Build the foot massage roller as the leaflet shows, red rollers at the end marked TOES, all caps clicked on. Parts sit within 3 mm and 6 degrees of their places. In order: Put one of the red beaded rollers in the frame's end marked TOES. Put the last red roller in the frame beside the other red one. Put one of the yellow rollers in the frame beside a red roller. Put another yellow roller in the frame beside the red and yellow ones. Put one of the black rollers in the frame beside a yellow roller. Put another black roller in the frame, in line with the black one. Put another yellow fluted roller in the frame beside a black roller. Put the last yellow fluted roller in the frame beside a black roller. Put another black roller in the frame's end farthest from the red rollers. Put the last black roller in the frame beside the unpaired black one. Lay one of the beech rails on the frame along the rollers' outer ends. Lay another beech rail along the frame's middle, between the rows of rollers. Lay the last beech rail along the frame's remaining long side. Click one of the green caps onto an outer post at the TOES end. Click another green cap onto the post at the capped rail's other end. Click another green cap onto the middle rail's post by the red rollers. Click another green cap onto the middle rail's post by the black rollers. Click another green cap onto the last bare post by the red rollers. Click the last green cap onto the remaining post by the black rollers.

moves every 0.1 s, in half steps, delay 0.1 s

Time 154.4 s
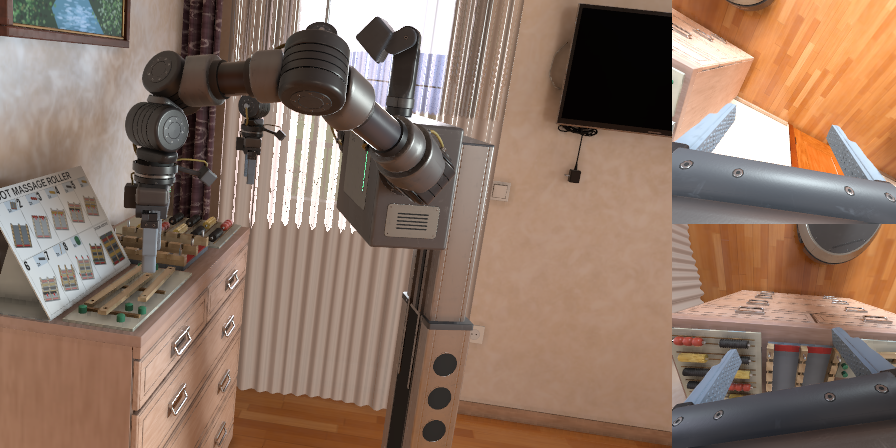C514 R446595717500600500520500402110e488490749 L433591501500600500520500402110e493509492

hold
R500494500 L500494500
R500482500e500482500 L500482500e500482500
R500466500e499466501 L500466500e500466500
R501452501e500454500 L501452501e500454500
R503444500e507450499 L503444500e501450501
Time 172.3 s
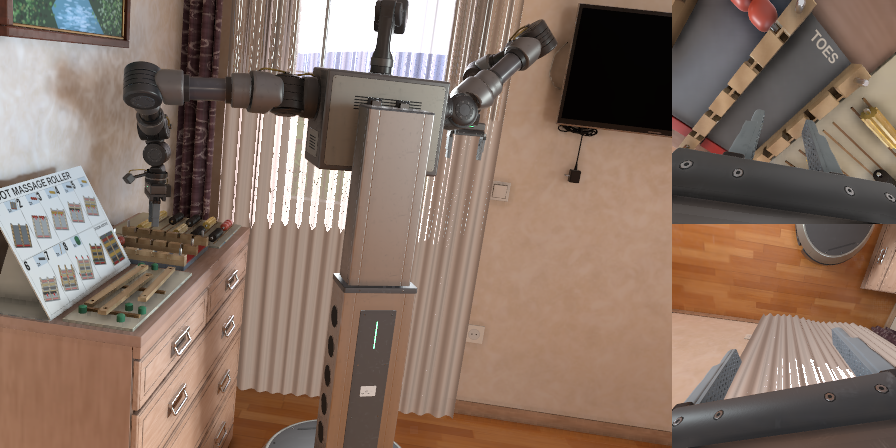C514 R623572810500600500403500474110e657468770 L378638729499600500472500596046e376533681

L560502587501576499500
L561502586501576499500e495510592
L561502586500578500500
L560500587500578500500
L561502586500576500500
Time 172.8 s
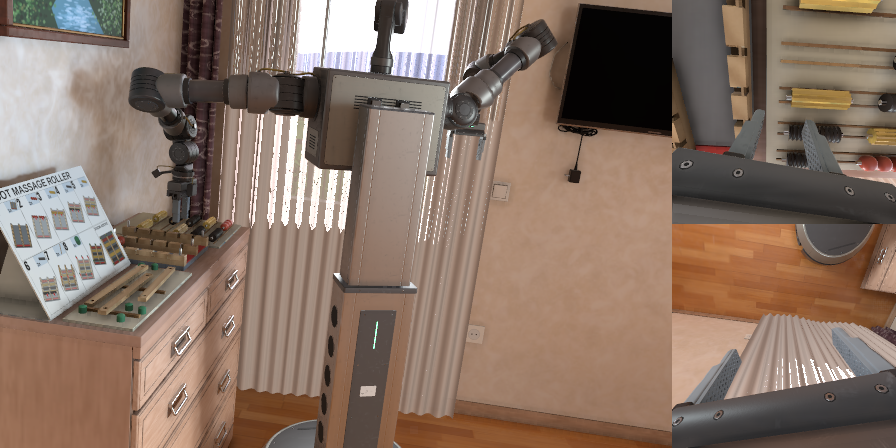C514 R623572810500600500403500474110e657468770 L394639751499600500540500592046e375537705

L561502586500576500500
L558502586500576500500
L558502586500578500500e527500602
L560502584500576500500
L560502584500574500500
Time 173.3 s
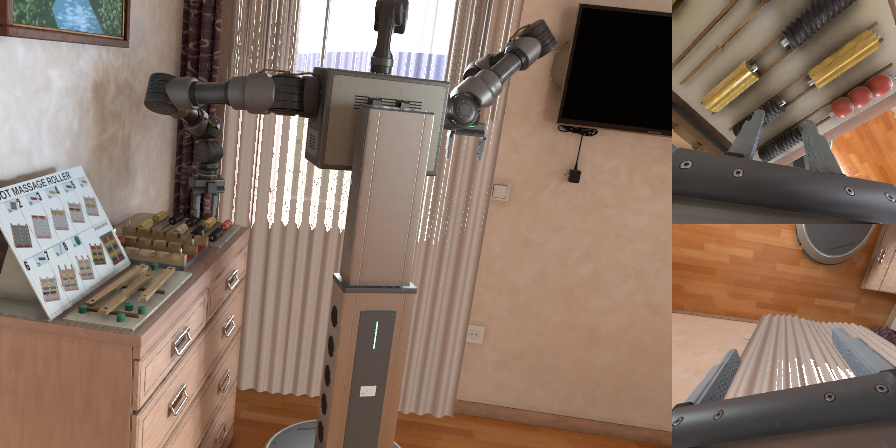C514 R623572810500600500403500474110e657468770 L408639771500600500586500551046e380539727

L558502583500572500500
L549502567500562500500
L538500550501548499500
L521500530501530499500
L510500513
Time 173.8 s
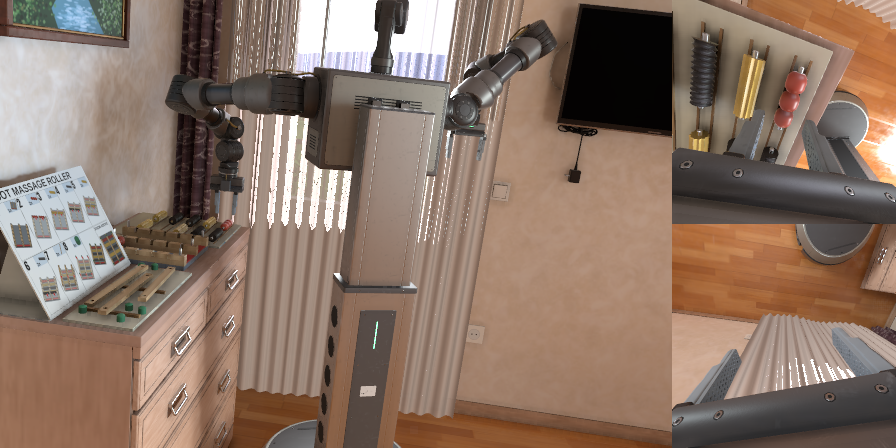C514 R624572811500600500403500474110e657468770 L421640791500600500600500493046e390539749

hold
L499500499
hold
L500502500
L499514501
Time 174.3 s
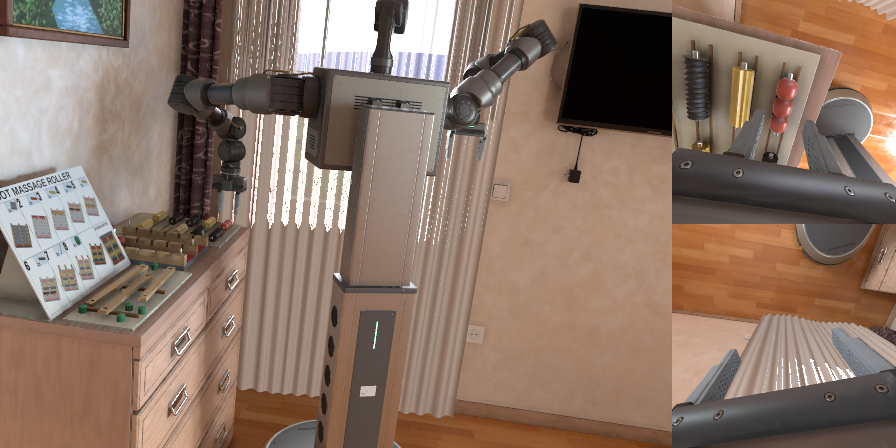C514 R623572811500600500403500474110e657468770 L422640791501600500599499490046e390539749

L497530500499498501500
L496546499
L497554500
L497548500
L500534500
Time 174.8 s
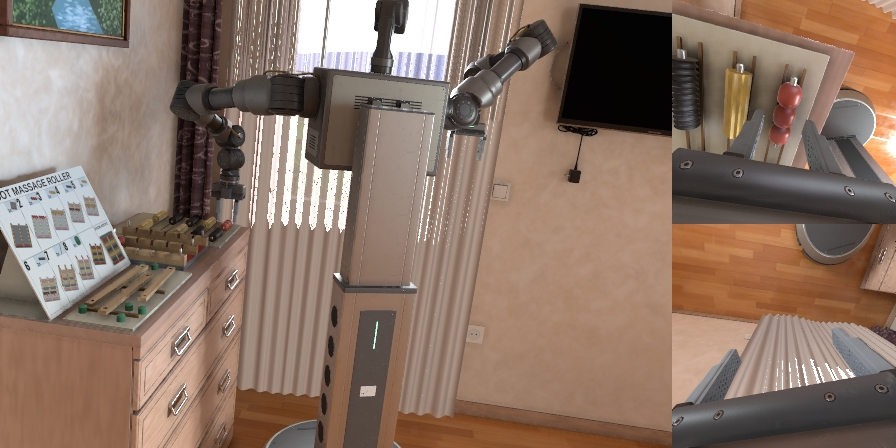C514 R623572810500600500403500474110e657468770 L421648791500600499600500491046e392545751

L500516500
hold
hold
L500500500500500500460
L500500500500500500460
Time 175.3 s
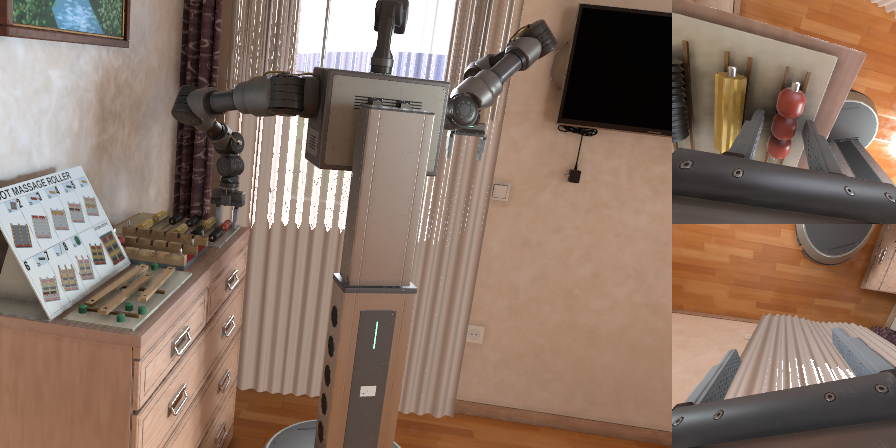C514 R623572810500600500403500474110e657468770 L421653792500600500600500491044e393547751

L500500500500500500460
L500500500500500500470
L499496499
L499480499
L499462499e492470497
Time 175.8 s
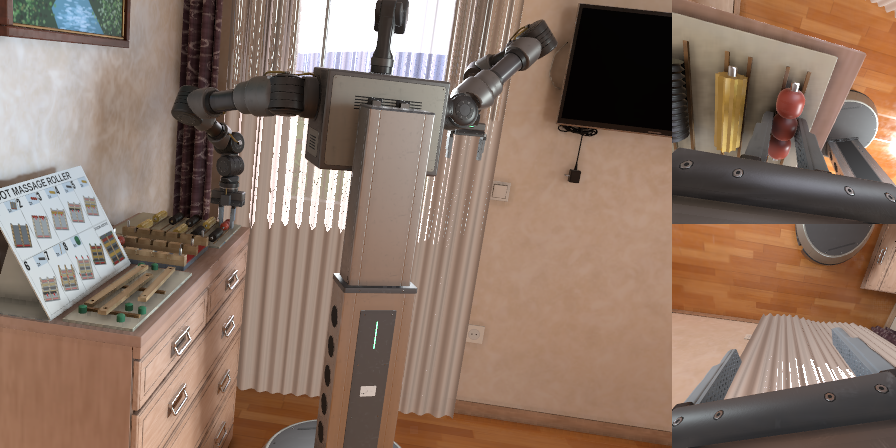C514 R623572811500600500403500474110e657468770 L421652791500600500600500491027e393547751

L492440491
L481426477
L457440453
L437466430
L426488418
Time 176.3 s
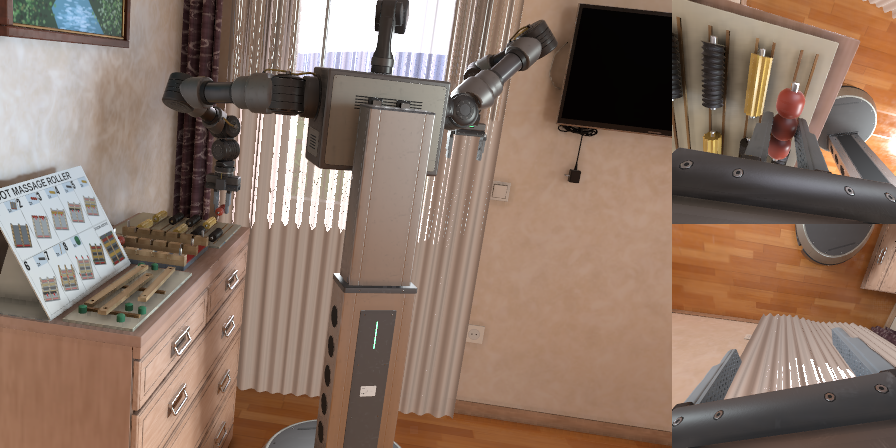C514 R624572811500600500403500474110e657468770 L415638785500600500600500491027e387538744

L423496416
L423500416500502500500
L425498417
L426498418
L425498417
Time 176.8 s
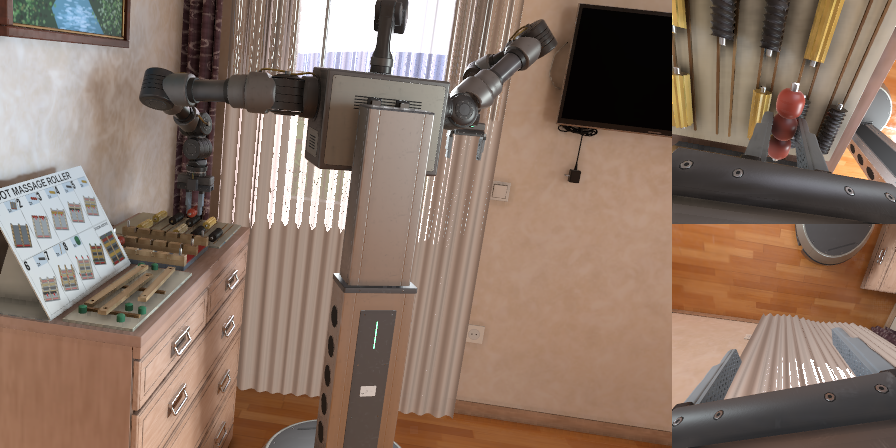C514 R623572811500600500403500474110e657468770 L396637763500600500599500490027e377535718

L425500417
L425500417
L425500417
L426500418
L426500418
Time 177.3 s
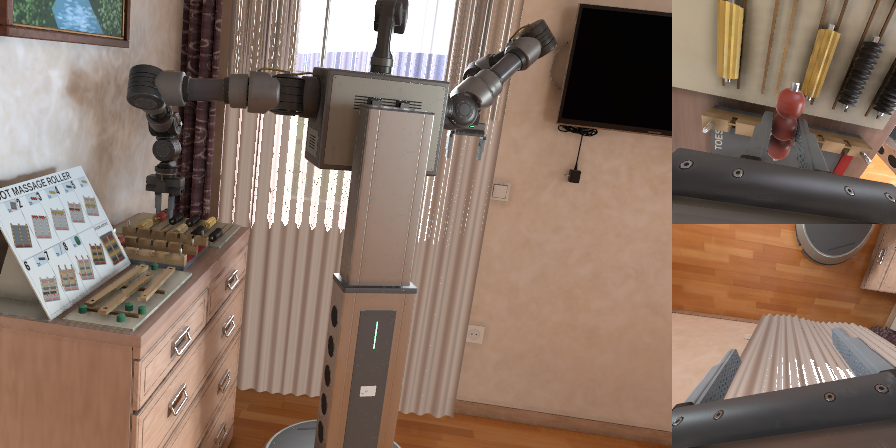C514 R623572810500600500403500474110e658468770 L376637742500600500599500490027e375534693

L426500418
L435504427
L446512438
L464524460
L480532480
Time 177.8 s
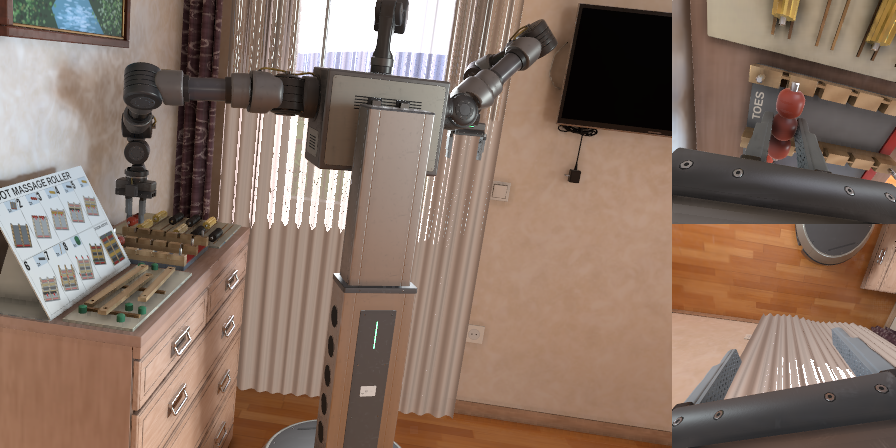C514 R623572810500600500403500474110e658468770 L360640723501600500599499490027e377532678

L492524494
L499510499500500503500
hold
hold
hold
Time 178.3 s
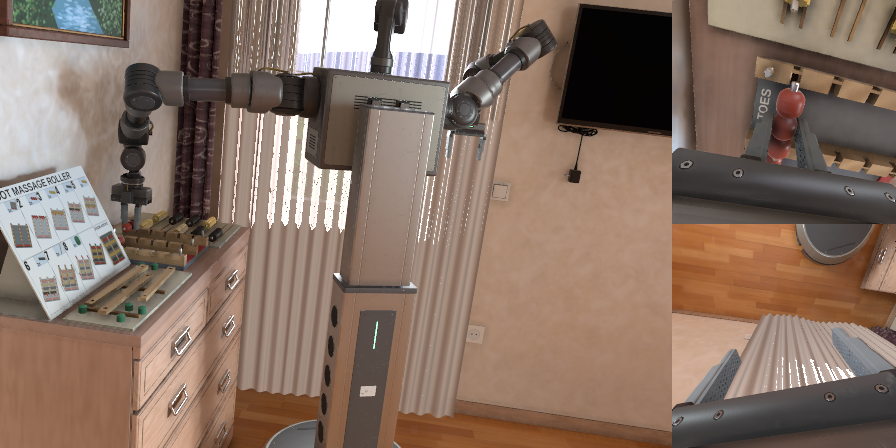C514 R623572810500600500403500474110e657468770 L359643722499600500599501490027e377533679

L500504500499502499500
L501512499
L501520499
L501524499
L501526499
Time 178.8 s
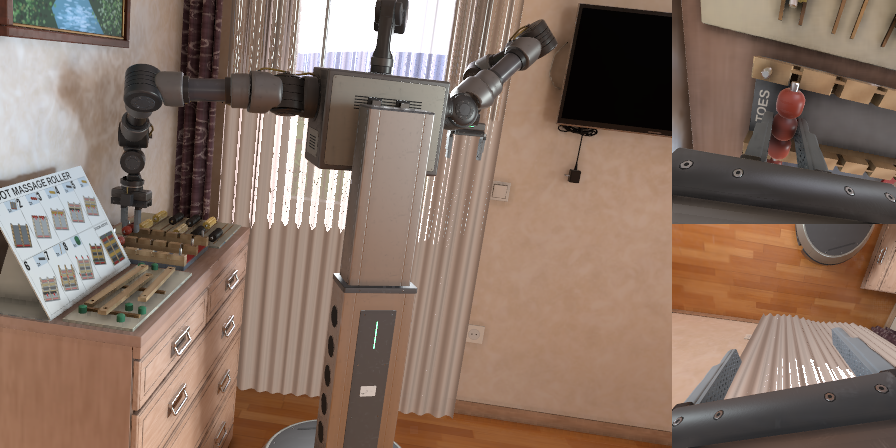C514 R623572811500600500403500474110e657468770 L359646722500600499599500489027e376534680

L500524500
L500514500
hold
hold
hold
L500500500500500500510
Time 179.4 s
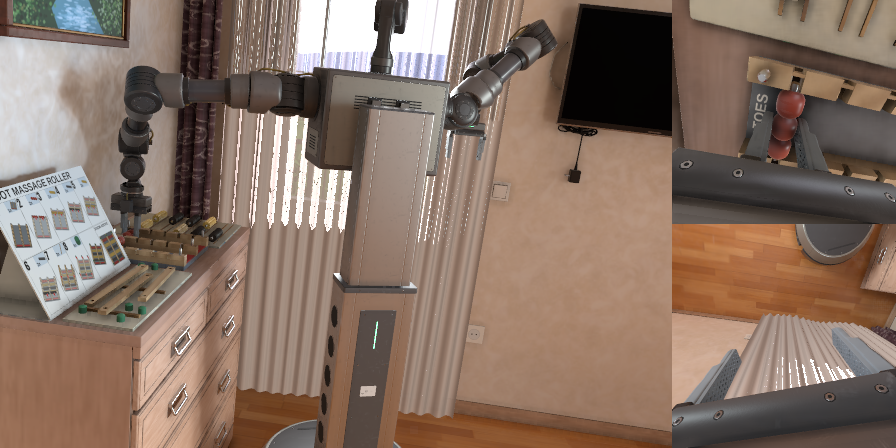C514 R623572811500600500403500474110e657468770 L359650722500600499599500489027e376535683

L500500500500500500508
hold
hold
L500490500
L500474500
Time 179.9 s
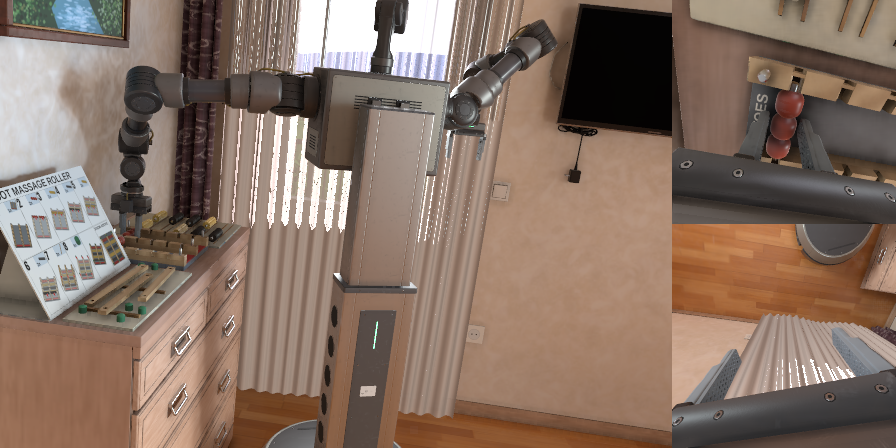C514 R623572811500600500403500474110e657468770 L359650722500600499599500489035e376535683

L501456510500500500511
L500442525
L501448552
L499472582
L500494603e489506589
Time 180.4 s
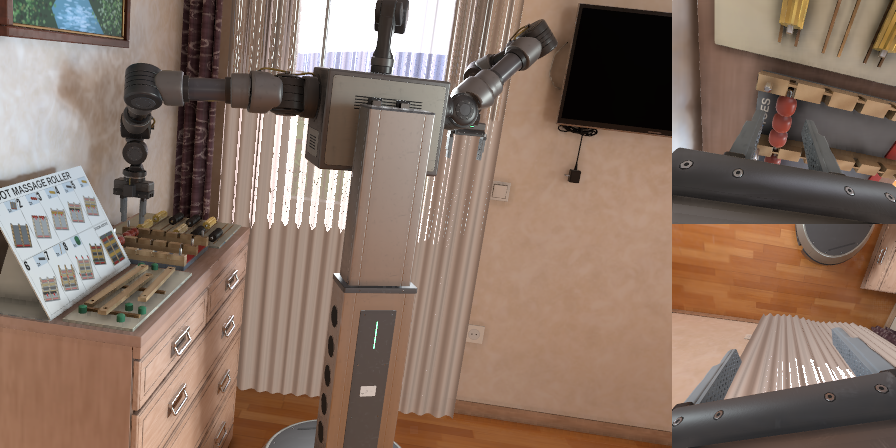C514 R624572810500600500403500474110e657468770 L359638729500600500599500489046e376533681

L500506609499498499500e494506603
L499506610501498499500e499506605
L500508600
L502506585
L502504562
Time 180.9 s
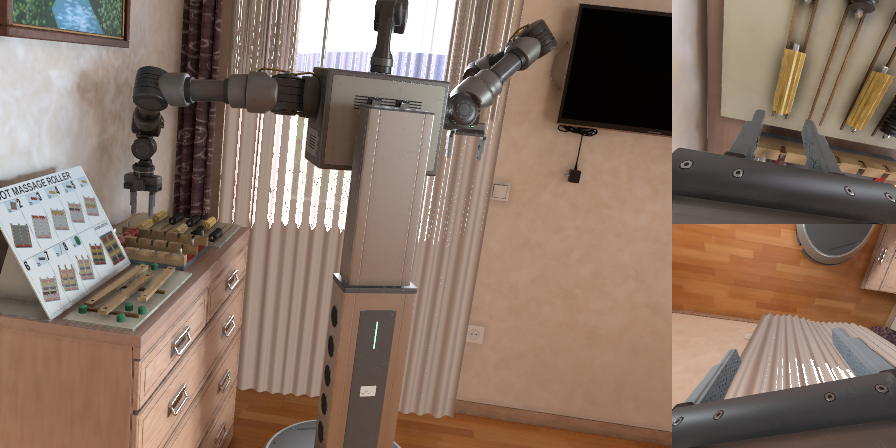C514 R623572811500600500403500474110e657468770 L358640756501600500599499490046e375535706

L501502538
hold
L499500501
hold
hold
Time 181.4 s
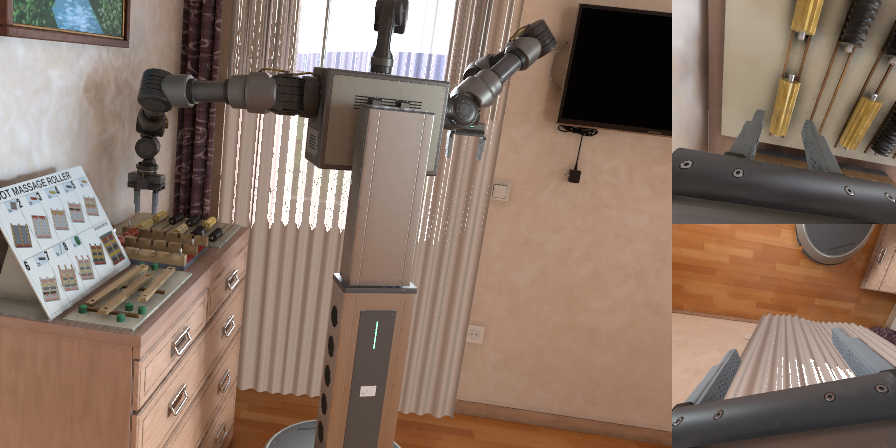C514 R623572810500600500403500474110e657468770 L358640763501600500599499490046e376536715

L500514500
L500530500
L500546500500498500500
L499552499
L499548499
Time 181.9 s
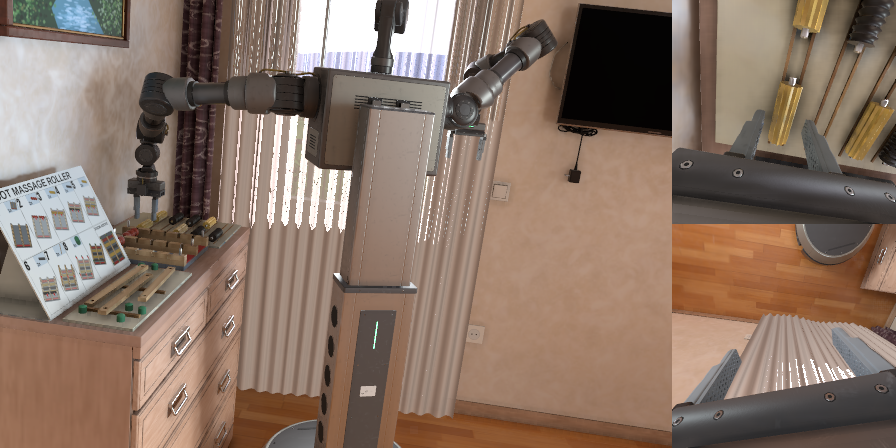C514 R623572811500600500403500474110e657468770 L358647763501600500600499491046e377539717

L500534500
L500516500
hold
hold
L500500500501500501460
L500500500501500501460
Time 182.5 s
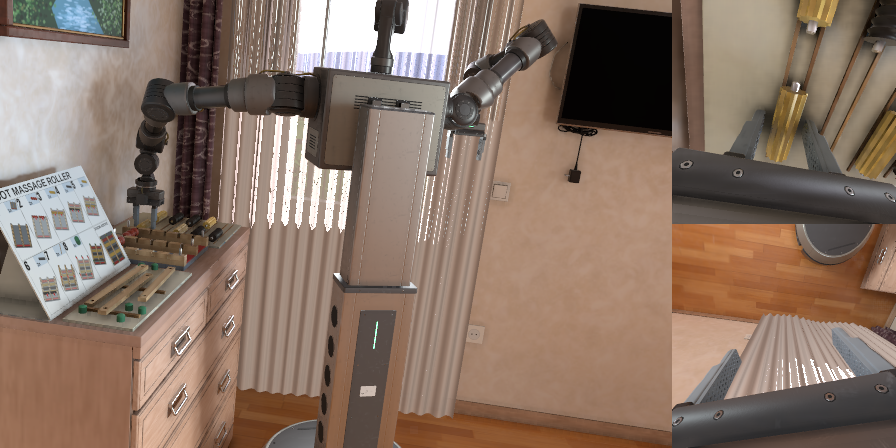C514 R623572811500600500403500474110e658468770 L358653763501600500600500491046e378543719

L501500499500500500460
hold
L500500500500500500470
hold
L500496500
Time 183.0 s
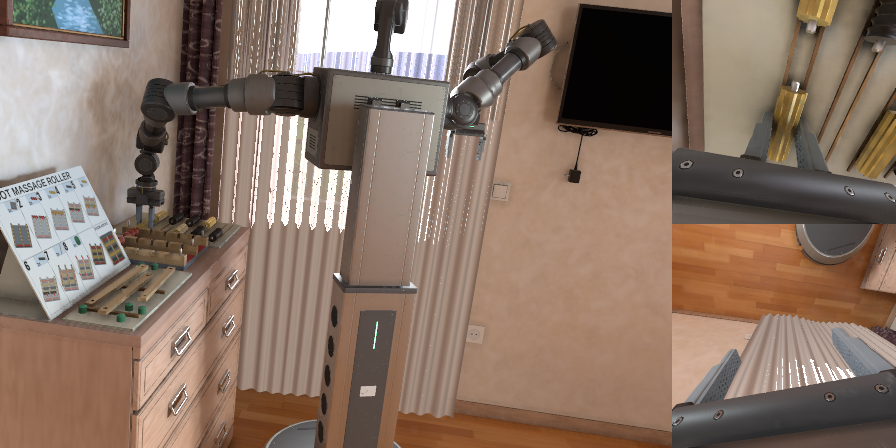C514 R623572811500600500403500474110e658468770 L358653762500600500600500491027e378543719

L500482500
L501462499
L502440487
L503426472
L508440439
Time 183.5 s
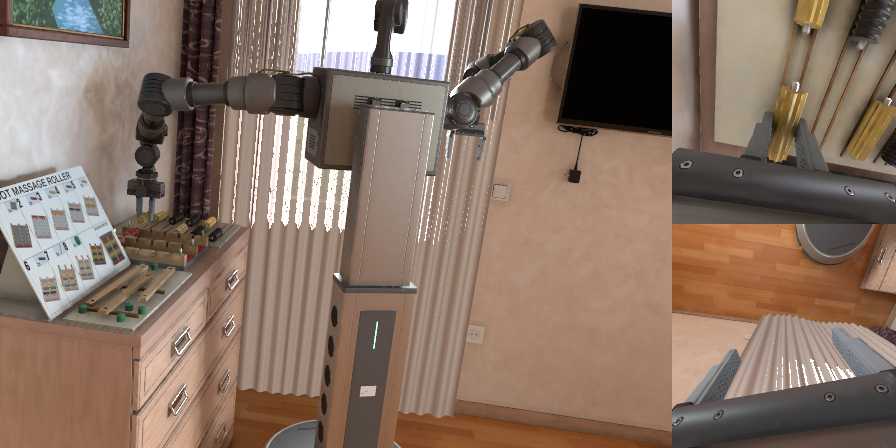C514 R623572811500600500403500474110e657468770 L359644761500600501600500491027e377539715

L511466411
L513486393499502499500
L513494390
L514500391
L516500393
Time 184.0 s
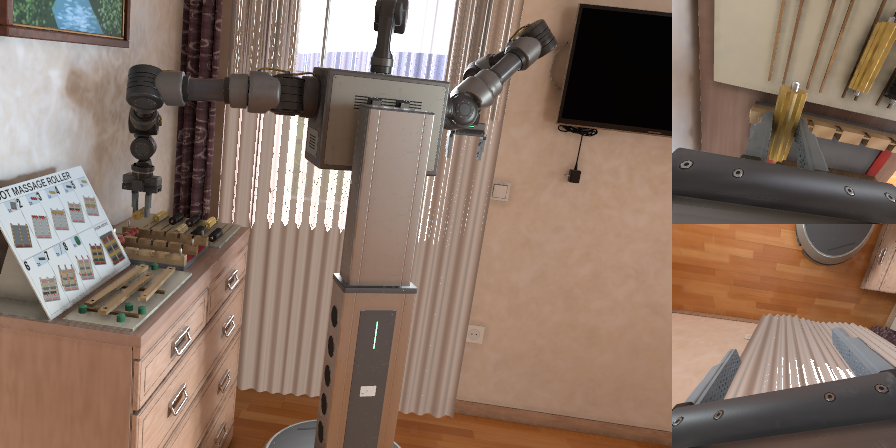C514 R623572810500600500403500474110e657468770 L361637737500600500599500490027e375533691

L516498393
L516498393e527494401
L516500393500500500500e532494401
L514502394e535496407
L511506405e534492423
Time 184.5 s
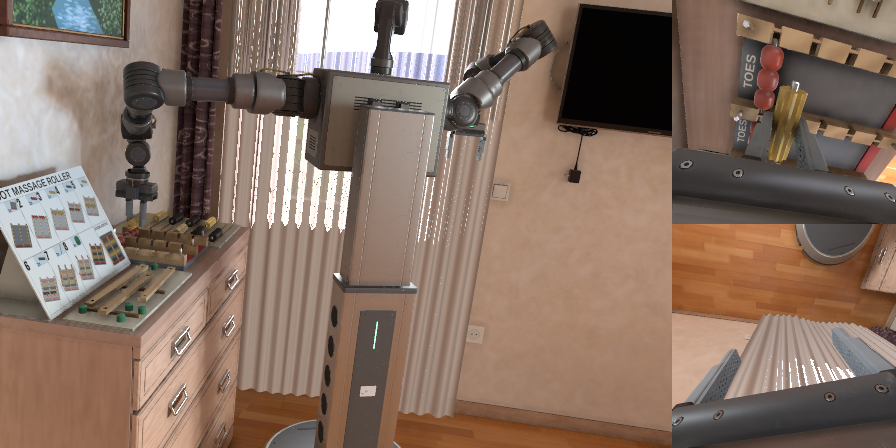C514 R623572810500600500403500474110e657468770 L366637710500600500599500490027e381531665

L510514424
L508524451
L505532473
L499524490
hold
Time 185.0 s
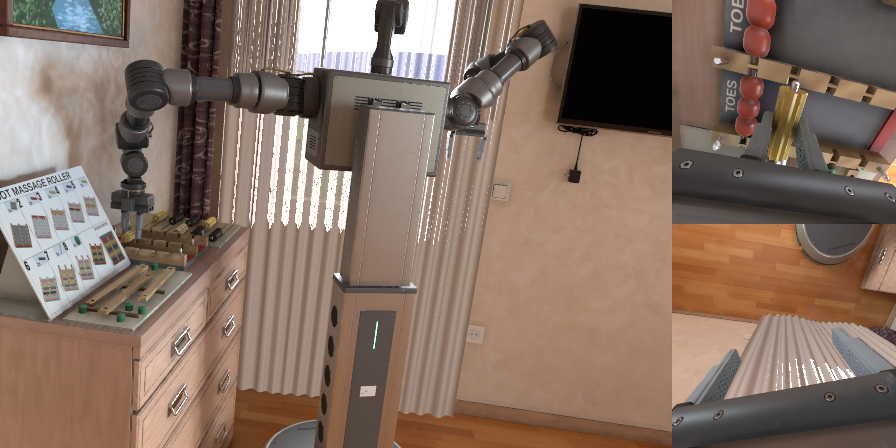C514 R624572810500600500403500474110e657468770 L368643695500600500599500490027e386530654

L500500500
hold
hold
hold
L499506501
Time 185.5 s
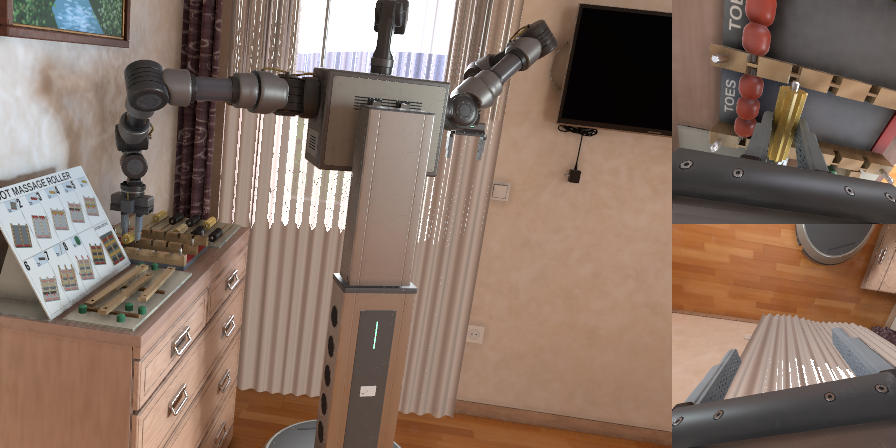C514 R623572810500600500403500474110e657468770 L367643695500600500599500490027e385530654

L499512501500502500500
L500520500
L500524500
L500526500
L500522500e490498521
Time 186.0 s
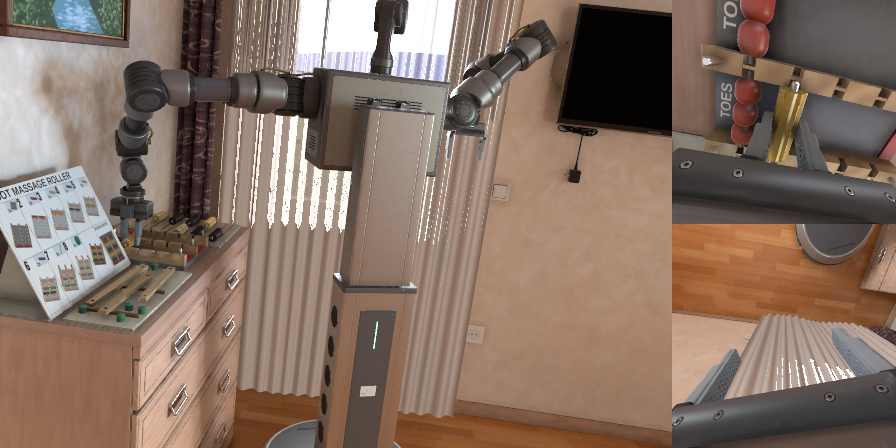C514 R623572810500600500403500474110e657468770 L367647695500600500599500489027e384531657

L500514500e491498520
hold
hold
hold
hold
L500500500500500500510
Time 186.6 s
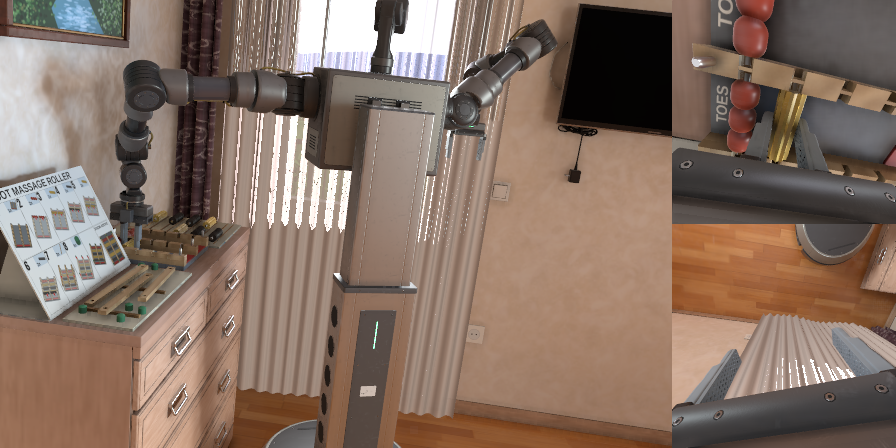C514 R623572810500600500403500474110e657468770 L367650695500600500599500489027e383531660

L500500500500500500508
hold
hold
L501488499
L501470499
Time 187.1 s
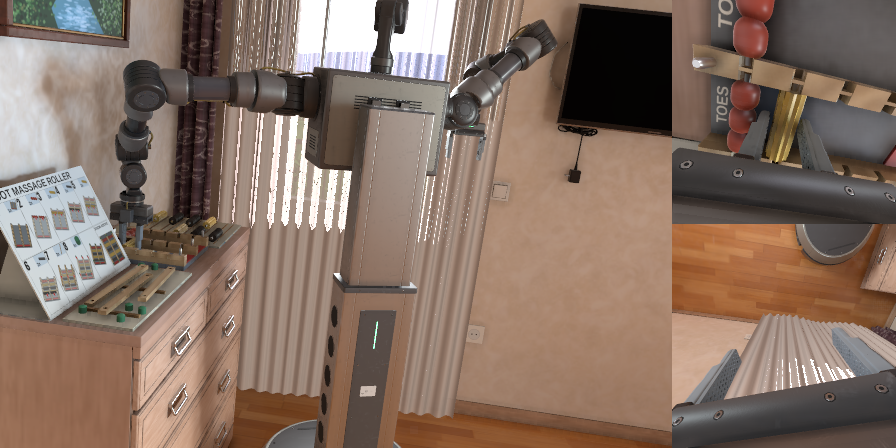C514 R623572811500600500403500474110e657468770 L367649695500600500599500489035e383531660

L506454511500500500511
L512442533
L520450561
L527472588
L532494608
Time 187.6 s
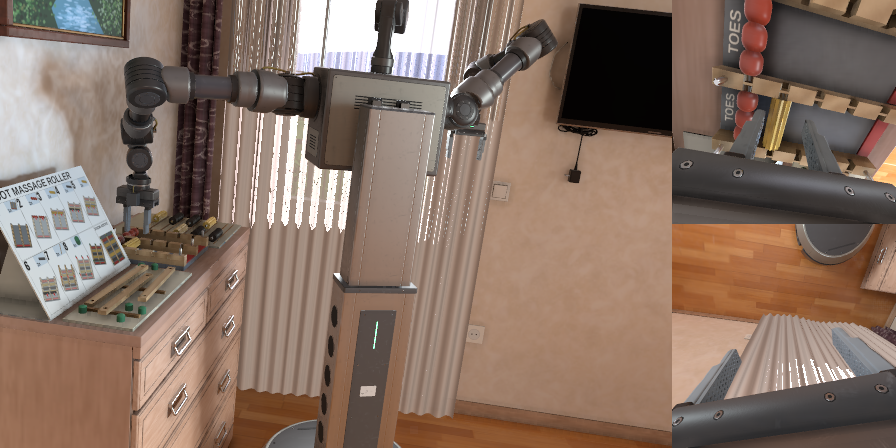C514 R624572810500600500403500474110e657468770 L371638706500600500599500489046e383529660

L534504612
L535506608500498500500
L538504608
L537504607
L537504609
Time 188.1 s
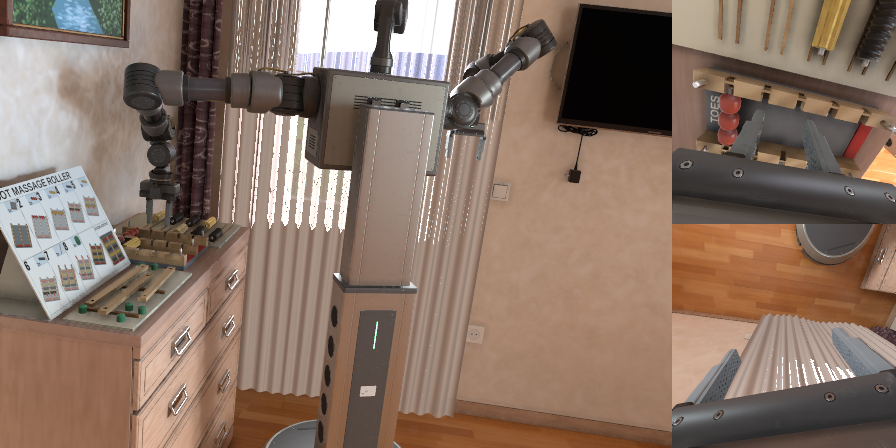C514 R623572811500600500403500474110e657468770 L379639731500600500599500490046e377532679

L535504608e493512610
L534506604e500510609
L529504589500500500500e504506596
L523502567
L514500540
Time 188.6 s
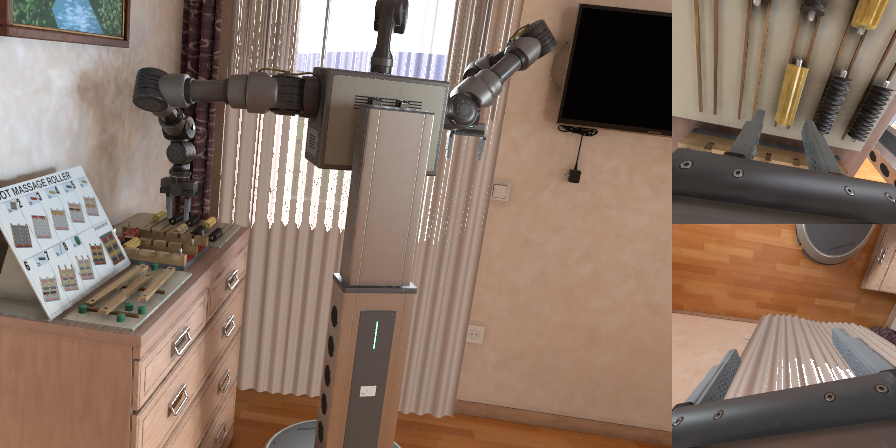C514 R623572811500600500403500474110e657468770 L387640757500600500599500490046e375536706

hold
L501500501
hold
L500500500
L500502500
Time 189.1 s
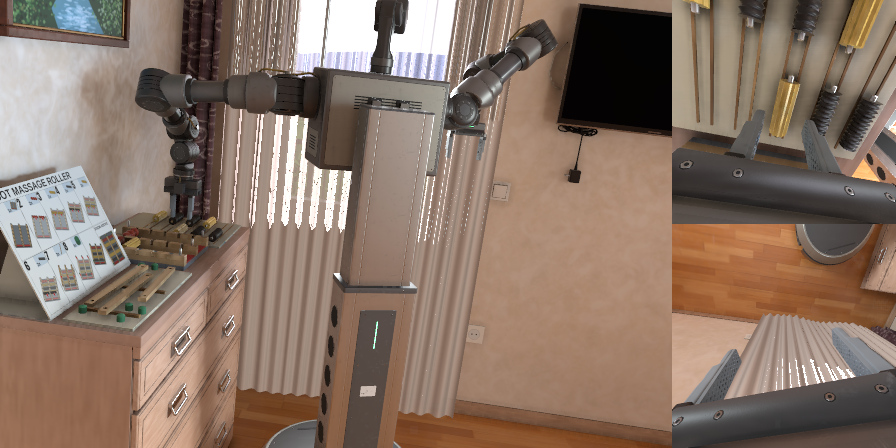C514 R623572810500600500403500474110e657468770 L388640760500600500599500490046e376536711

L500514497
L499530496
L499544496
L499552499
L499546499
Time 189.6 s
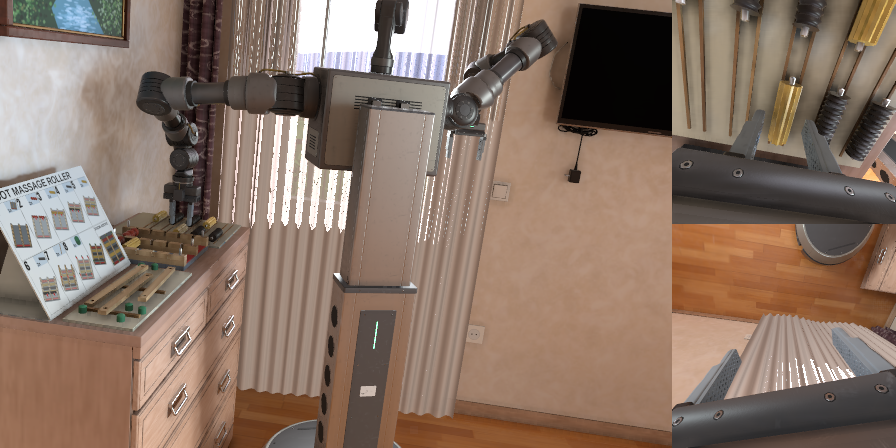C514 R623572810500600500403500474110e657468770 L388647760500600500599500490046e376539713

L500534500
L500516500
hold
hold
L500500500500498500460
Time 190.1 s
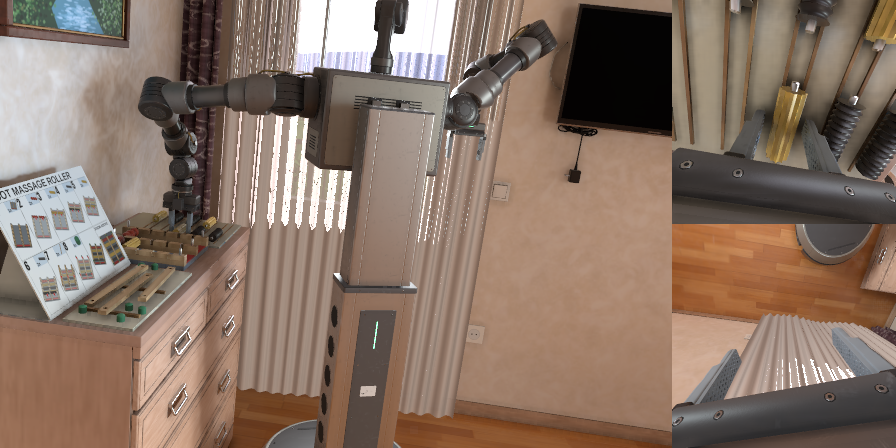C514 R623572811500600500403500474110e657468770 L388653759500600500599500490046e377542715

L500500500500498500460
L500500500500500500460
L500498500500500500471
L500496500
L500482500
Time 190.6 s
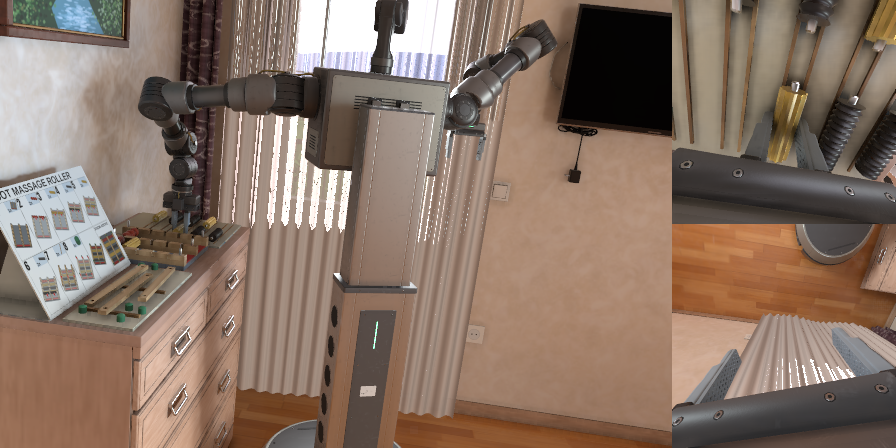C514 R623572811500600500403500474110e657468770 L388653760500600500600500491027e377542715

L499466499
L497442491
L493428482
L478438452500502500500
L464464423
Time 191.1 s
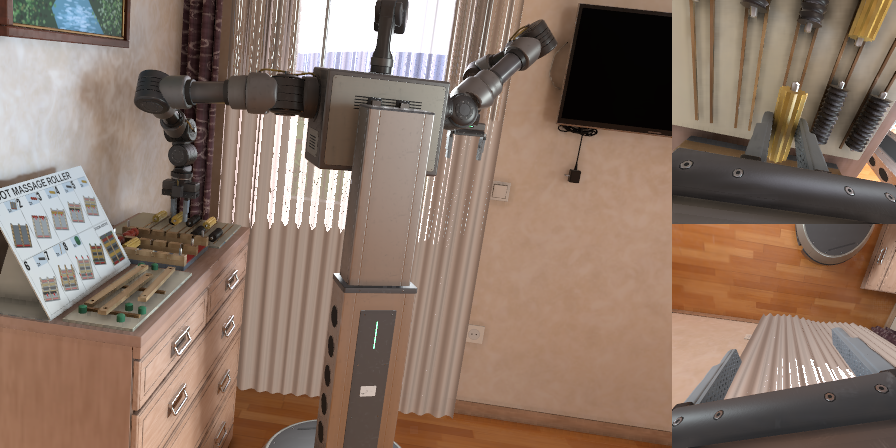C514 R623572811500600500403500474110e657468770 L387640757500600500600500491027e376537709

L456484406
L455494405
L455498405
L457500407
L462506417
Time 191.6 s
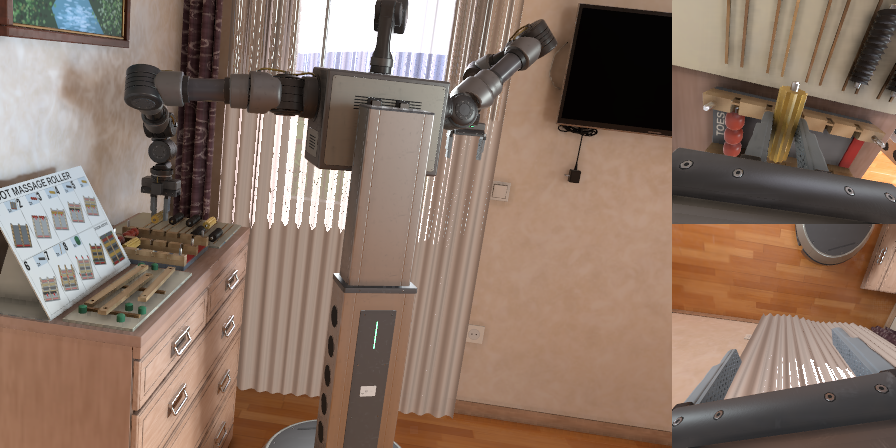C514 R623572810500600500403500474110e657468770 L376637733500600500599500490027e376533685

L468514433
L478526454
L489532477
L496522493500502500500
hold
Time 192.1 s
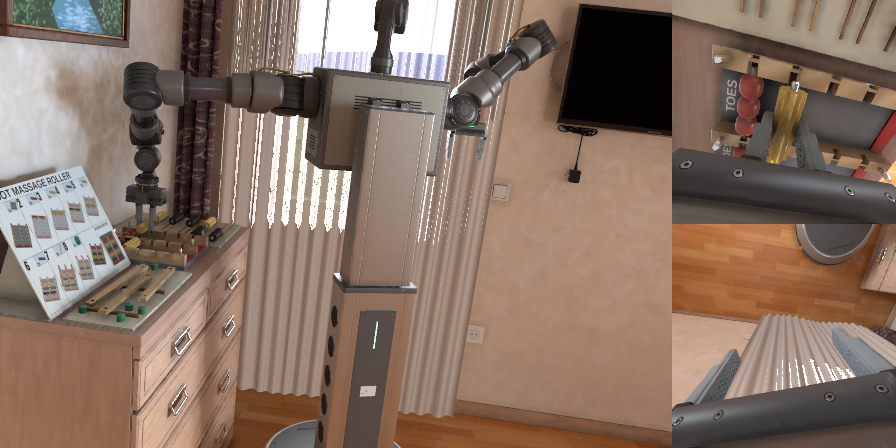C514 R623572810500600500403500474110e657468770 L370643721500600500599500490027e378532675

hold
L501498499
hold
L500504500
L500510500500498500500
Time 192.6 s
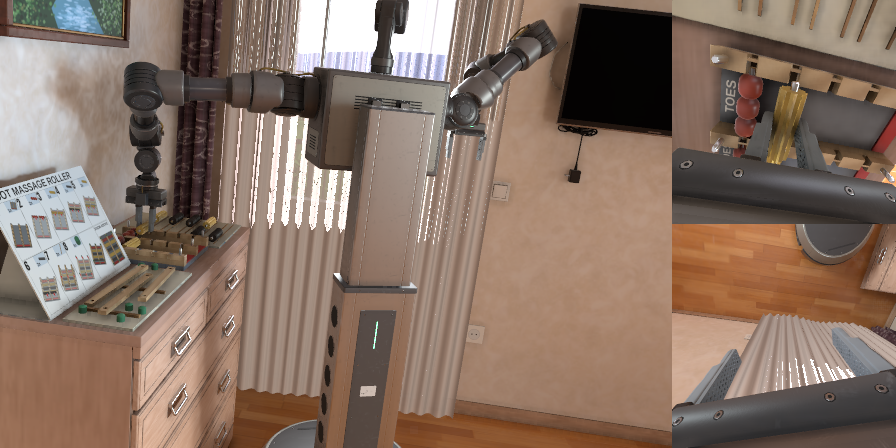C514 R623572810500600500403500474110e657468770 L370643721500600500599500489027e378532675

L501516499
L501522499
L500526500
L500526500
L500520497
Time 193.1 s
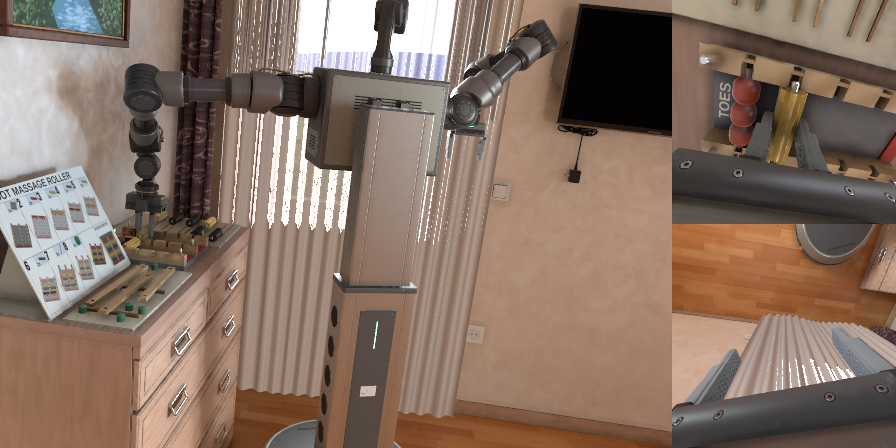C514 R623572810500600500403500474110e657468770 L370648720500600500599500490027e377533678

hold
hold
hold
L500500500500500500510
L500500500500500500508
